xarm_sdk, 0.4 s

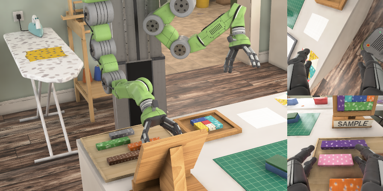R 710 -75 40, 83 14 -53, 16 -99 0, 106, tips 18 -61 147, 18 60 147, -18 61 147, -18 -61 147. L 302 398 130, 47 -9 -88, -74 -59 -33, 126, tips 18 74 147, 18 -74 147, -18 -74 147, -18 74 147. Base. Camera 2163 -430 857, -90 18 -39, 22 97 -6
right.set_servo_cartesian([709.9, -75.2, 39.9, -179.9, -57.8, 9.1])
right.set_gripper_position(712)
right.move_thumb(18.4, -61.4, 146.8)
right.move_index(18.4, 60.3, 146.9)
right.move_middle(-18.4, 61.1, 146.5)
right.move_ring(-18.4, -61.1, 146.7)
left.set_servo_cartesian([301.9, 398.3, 129.7, -159.3, -19.9, -58.9])
left.set_gripper_position(850)
left.move_thumb(18.4, 74.0, 146.6)
left.move_index(18.4, -74.1, 146.5)
left.move_middle(-18.4, -74.1, 146.5)
left.move_ring(-18.4, 74.1, 146.5)
base.move(0.0, 0.0, 0.0)

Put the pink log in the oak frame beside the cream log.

right.set_servo_cartesian([709.5, -74.8, 39.8, -179.9, -57.8, 9.1])
right.set_gripper_position(646)
right.move_thumb(18.4, -55.4, 146.8)
right.move_index(18.4, 56.3, 146.9)
right.move_middle(-18.4, 56.1, 146.5)
right.move_ring(-18.4, -56.2, 146.7)
left.set_servo_cartesian([301.8, 398.3, 129.7, -159.3, -19.9, -58.9])
base.move(0.0, 0.1, 0.0)
